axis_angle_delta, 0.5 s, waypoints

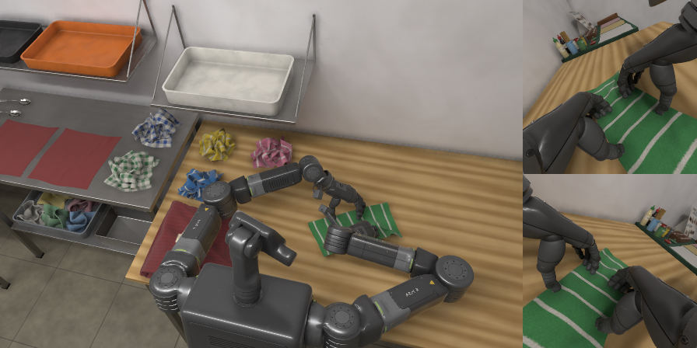R 461 -218 17, 23 13 -96, 66 -75 6, 64, tips 15 7 124, 21 86 125, 4 86 125, -12 87 122, -28 89 109. L 534 -175 17, -24 -11 -96, -23 97 -6, 64, tips 15 -7 124, 21 -86 125, 4 -87 125, -13 -87 121, -28 -88 110. Base. Camera -302 -248 1293, 58 25 -78, 27 -96 -10

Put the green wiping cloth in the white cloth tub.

right position: -0.2 -0.1 -0.4; rotation: 0.07 0.80 0.60 0.2; gripper: 3.9; thumb: 0.2 2.1 -0.2; index: -0.1 -1.2 -0.1; middle: 0.0 -0.6 -0.1; ring: -0.1 -0.8 0.0; little: 0.0 -0.7 0.0
left position: -0.1 0.2 -0.6; rotation: 1.00 0.08 0.04 0.1; gripper: 3.8; thumb: 0.1 -2.2 -0.2; index: -0.1 1.2 -0.1; middle: 0.0 0.7 -0.1; ring: 0.0 0.8 0.0; little: 0.1 0.6 0.0
base: 0.0 0.0 0.0
